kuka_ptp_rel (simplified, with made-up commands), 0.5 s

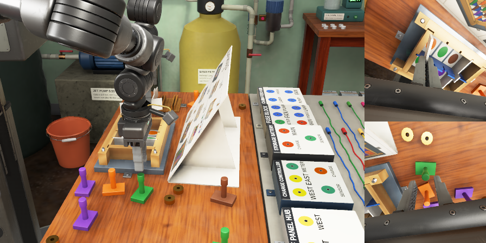R joints 90 42 -119 120 -64 -15 -9, 410 -289 107, 0 0 -100, -12 -99 0, 34. L joints 90 2 -113 108 -68 -7 28, 407 33 127, 0 0 -100, 23 -97 0, 3. Torso joints 828. Base. Camera 507 -1091 624, 1 89 -45, 100 -2 -2

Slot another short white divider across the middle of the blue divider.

R: PTP_REL {A1 -0.28, A2 -0.21, A3 -0.04, A4 -0.28, A5 0.13, A6 -0.16, A7 -0.06}
R: GRIP(34.4)
L: PTP_REL {A1 -2.98, A2 -9.56, A3 -0.57, A4 -10.93, A5 0.70, A6 1.60, A7 -16.88}
L: GRIP(0.0)
SET_torso({t1 2.2})
